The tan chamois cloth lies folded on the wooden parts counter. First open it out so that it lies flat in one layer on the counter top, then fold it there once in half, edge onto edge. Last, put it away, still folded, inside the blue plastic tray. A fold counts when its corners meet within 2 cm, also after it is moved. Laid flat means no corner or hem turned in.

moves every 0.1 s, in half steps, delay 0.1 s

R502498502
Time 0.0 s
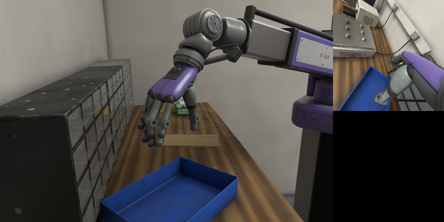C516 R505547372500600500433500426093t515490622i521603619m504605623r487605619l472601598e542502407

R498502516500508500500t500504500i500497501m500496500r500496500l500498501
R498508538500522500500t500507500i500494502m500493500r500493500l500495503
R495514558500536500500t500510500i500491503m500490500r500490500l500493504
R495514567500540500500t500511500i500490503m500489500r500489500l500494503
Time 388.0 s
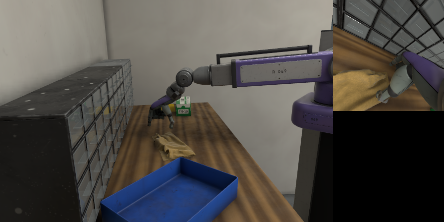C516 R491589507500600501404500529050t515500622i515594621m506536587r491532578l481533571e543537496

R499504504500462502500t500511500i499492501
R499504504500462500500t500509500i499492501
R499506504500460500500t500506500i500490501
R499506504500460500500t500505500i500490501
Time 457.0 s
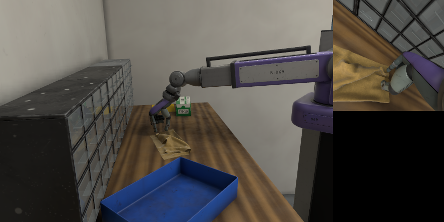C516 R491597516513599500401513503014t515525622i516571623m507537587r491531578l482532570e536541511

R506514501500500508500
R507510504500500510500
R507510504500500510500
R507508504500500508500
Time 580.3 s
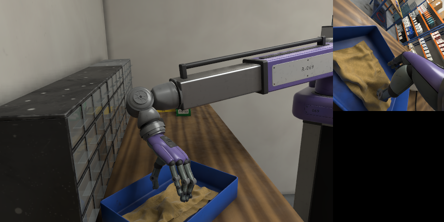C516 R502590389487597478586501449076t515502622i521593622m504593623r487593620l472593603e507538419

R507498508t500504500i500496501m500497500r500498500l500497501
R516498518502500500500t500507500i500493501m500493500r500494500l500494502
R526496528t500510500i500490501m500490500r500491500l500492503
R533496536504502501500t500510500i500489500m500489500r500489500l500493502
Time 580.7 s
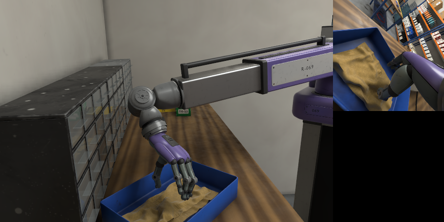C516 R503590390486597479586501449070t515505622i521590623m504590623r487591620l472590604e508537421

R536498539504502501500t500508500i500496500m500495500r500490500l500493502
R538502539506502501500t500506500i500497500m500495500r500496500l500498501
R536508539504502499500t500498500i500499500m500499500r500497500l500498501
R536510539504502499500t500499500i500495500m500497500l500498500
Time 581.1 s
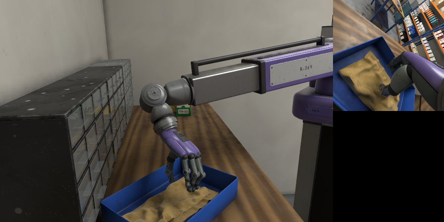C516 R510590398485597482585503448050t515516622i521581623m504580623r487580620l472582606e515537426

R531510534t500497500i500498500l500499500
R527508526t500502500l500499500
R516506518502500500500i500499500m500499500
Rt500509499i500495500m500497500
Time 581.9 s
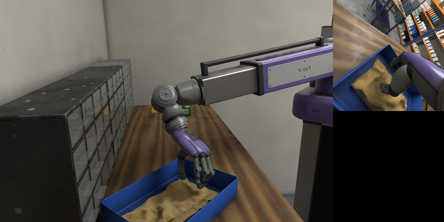C516 R517593405485598484585504447045t515518622i521577623m504578622r487579620l472581606e522538432

R511500505510508502500
R523500507517516506500
R533502507523520509500
R535502508525520510500
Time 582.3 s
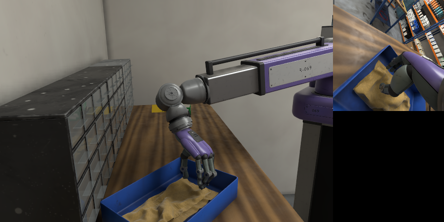C516 R519593406482598493581510442045t515517622i521578623m504578623r487579620l472581606e526537431

R533508507525518508500
R529514508521516507500
R521522507513510505500
R513526505
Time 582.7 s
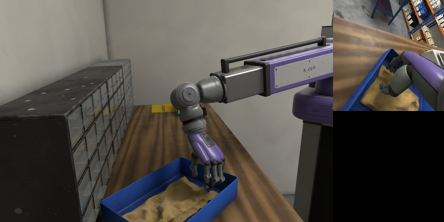C516 R525595408477597510573524435045t515517622i521578623m504578623r487579620l472581606e536536427

R505524503
R503520503
R502512500
hold
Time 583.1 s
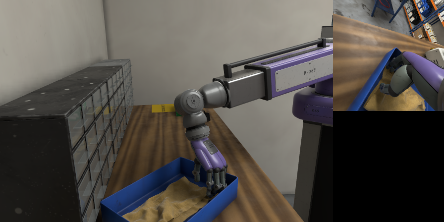C516 R526599408477597511572525435045t515517622i521578623m504578623r487579620l472581606e538540427

hold
Rm500501500
Ri500502500
R498500500
R494500499
R493500496
R491500494i501502500
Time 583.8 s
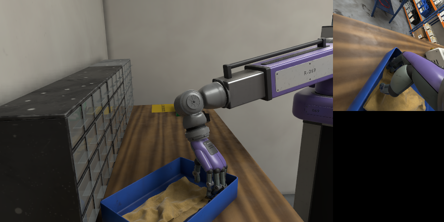C516 R526600408477597511572524435045t515517622i521577623m504578623r487579620l472581606e538540427

R491500494
R491500494
R493500496
hold
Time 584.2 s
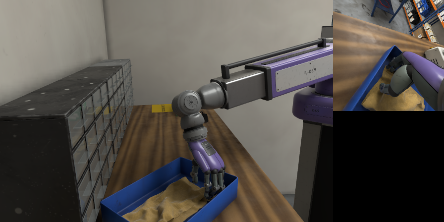C516 R524600407477597511572524435046t515517622i522578623m504578623r487579620l472581606e536540426

R498500500500502500500i499501500
hold
R500500500500500500500
hold
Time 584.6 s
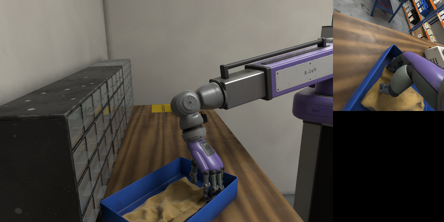C516 R524600407478597511572524435046t515517622i521579623m504578623r487579620l472581606e536540426

hold
R498500500i500500499
R494500499i500499500
R493500496
R495500497i500500501
R496500499
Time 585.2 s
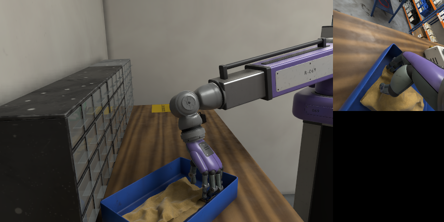C516 R523600406478597511572524435046t515517622i521578623m504578623r487579620l472581606e535540425

hold
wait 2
R500498500i500500499
R502494500
R502488498
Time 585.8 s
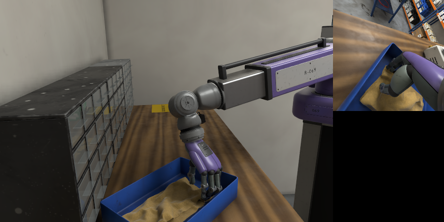C516 R522600406478597511572524435046t515517622i521578623m504578623r487579620l472581606e534540425

R502482498
R500474498
R496468499
R490462498
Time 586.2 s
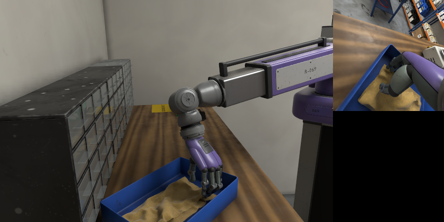C516 R523597406477597511572524435046t515517622i521578622m504578623r487579620l472581606e534537425

R484462497
R482464498
R484470498
R490482500
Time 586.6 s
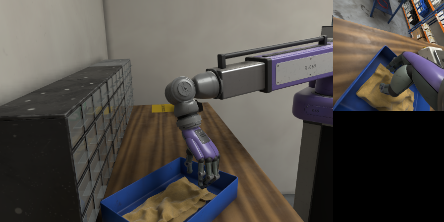C516 R520590405478597511572524435046t515517622i521578622m504578623r487579620l472581606e532532424

hold
hold
hold
R501508506490500500500
R503516513478502499500
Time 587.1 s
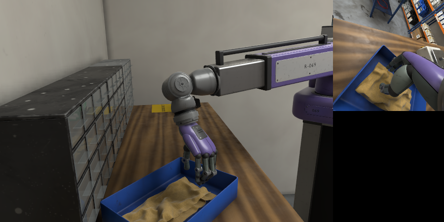C516 R519587405478597511572524435046t515517622i521578622m504578623r487579620l472581606e531530424

R504522517469502499500
R504524517469502499500
R504526517469502499500
R504524517470502497500
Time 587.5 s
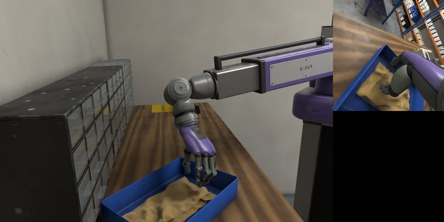C516 R519591406478598498571514432046t515517622i521578622m504578623r487579620l472581606e532535433

R505522515478500499500
R503520513486500499500
hold
R502504502
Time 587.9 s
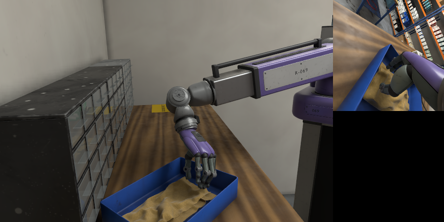C516 R520595409479596481571502430046t515517622i521578622m504578623r487579620l472581606e532542442

hold
hold
hold
R502506502
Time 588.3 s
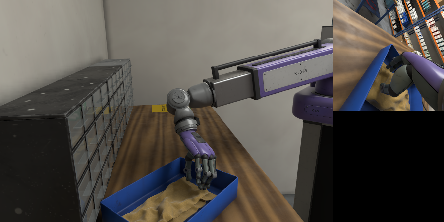C516 R520597409479596480571500429046t515517622i521578622m504578623r487579620l472581606e532543442

R502516502
R500520500
R500520500
R500518500
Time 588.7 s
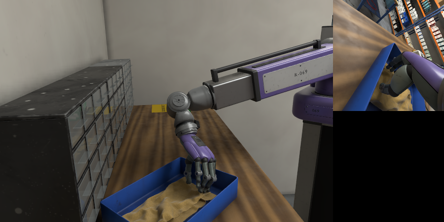C516 R520600409479596480571500429046t515517622i521578622m504578623r487579620l472581606e532545442

R502514502
R502508500
R500506500i501500501
hold
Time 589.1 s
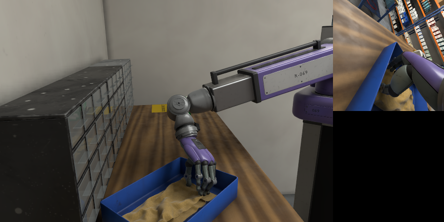C516 R520601409479596479571500429046t514517622i520578622m504578623r487579620l472581606e532547442

hold
R500506500498500498500
R500506502497500495500
hold
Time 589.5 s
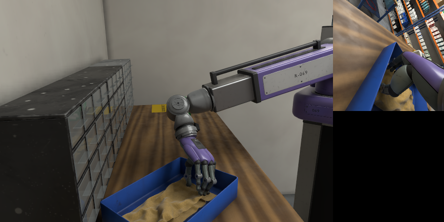C516 R520601409480596479571499429046t515517622i520577623m504578623r487579620l472581606e532547443

R500504500i501501500
Ri501501500
Rt502500500
hold
Rt502497500i501504499m500503500r500502500l500502500
R502506498500498500500t502492500i501509499m500506500r500506500l500505499
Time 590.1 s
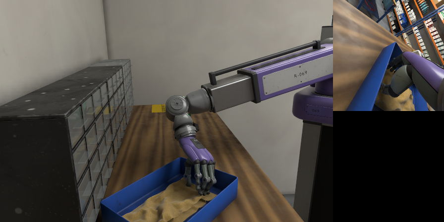C516 R520601409481596478571498429046t514517622i521578623m504578623r487579620l472581606e531547443

R505506497t502488500i501513499m500508500r500508500l500507498
R507504495500498500500t503487500i500512499
R505502495500498500500t503488500i500509499
R505498495
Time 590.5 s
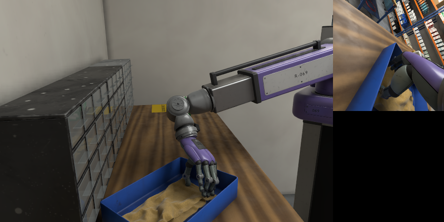C516 R521601409481596478571498430061t514511621i522588622m504586623r487586620l472587605e532547443

R505492497i499495501m500499500
R504484499t500505501i499489502m500498500r500496500l500496501
R502474498t499513501i499486502m500496500r500493500l501493502
R500464500t498501501i500499500m500501500r500501500l500501500
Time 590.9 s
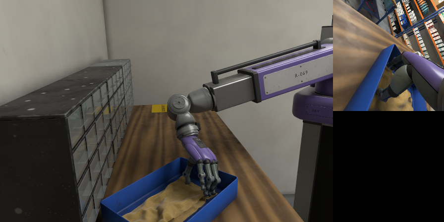C516 R522600408481596478572498430065t516505622i521585623m504585623r487585620l472586605e532546442

R500466500t499500500
Rt500497500
R502494500
hold
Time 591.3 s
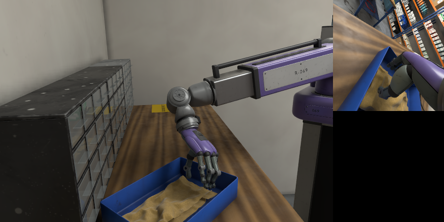C516 R522595408481596478572498430063t515508622i521586623m504586623r487587620l472587605e533542442

hold
R495486493507506504500
R489472485515512505500
R485462476521518509500
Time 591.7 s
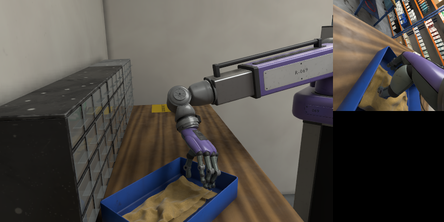C516 R521593407480596481570501429063t515508622i521586623m504586623r487587620l472588605e533541441

R483462476521520509500
R484464478517516506500
R487470483511510505500
R492482490
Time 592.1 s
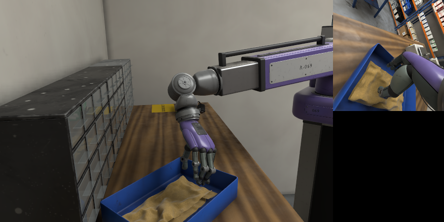C516 R518587404475597495562512423063t515508622i521586623m504587623r487587620l472588605e534532433

hold
hold
hold
R495492495504514499500t500497500i500504499m500504500r500504500l500503499
R489484487511526498500t500493500i500507499m500507500r500507500l500506498
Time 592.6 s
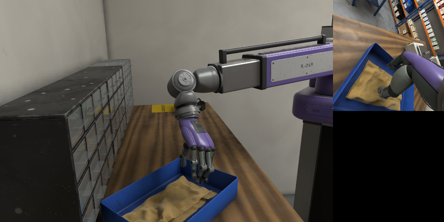C516 R517585402473596497560515422063t515508622i521586623m504587623r487587620l472588605e534530431

R484480480513536499500t500492500i500508499m500508500r500508500l500506497
R484482480512536501500
R484482480512536501500
R482480482515536499500
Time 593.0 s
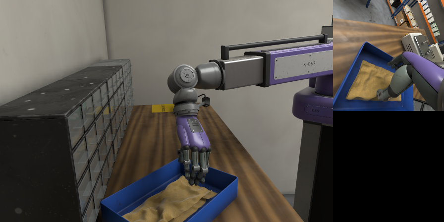C516 R514582399475596510543520412078t515501622i521594622m504594623r487595620l472594602e535526426

R482478482515536499500
R484480482513536499500
R484480482512536501500
R482480482514536501500
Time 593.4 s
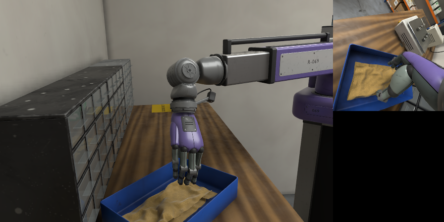C516 R511578396480595525522529407080t515500622i521595622m504595623r487596620l472594602e534522419

R482480482514536501500
R483482484513536499500
R484482482513536499500
R481480484515536499500
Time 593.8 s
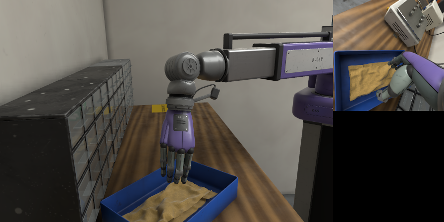C516 R507575393488592537499537407080t515500622i521595622m504595623r487596620l472594602e532518412

R482480482514534501500
R482480482512532501500
R480478481506522499500
R481476484
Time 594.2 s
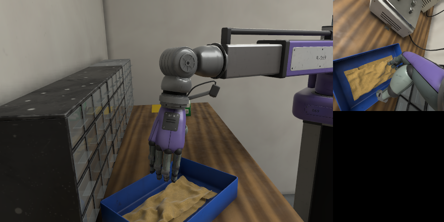C516 R504571390498588547477546414080t515500622i521595622m504595623r487596620l472594602e529515403

R486482489
hold
hold
hold
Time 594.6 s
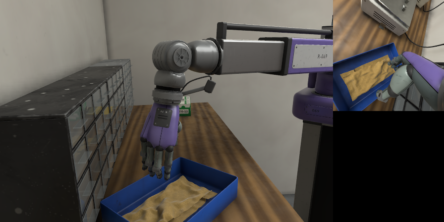C516 R501568387501588548474546415080t515500622i521595622m504595623r487596620l472594602e526512400

hold
hold
hold
hold
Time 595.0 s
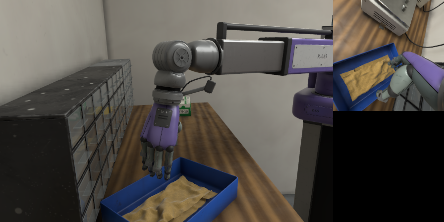C516 R501568387501588548474546415080t515500622i521595622m504595623r487596620l472594602e526512400

hold
hold
hold
hold
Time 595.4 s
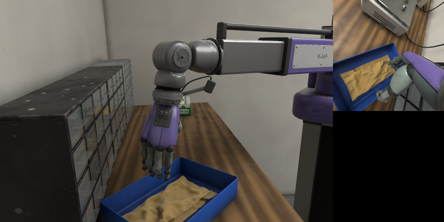C516 R501568387501588548474546415080t515500622i521595622m504595623r487596620l472594602e526512400

done
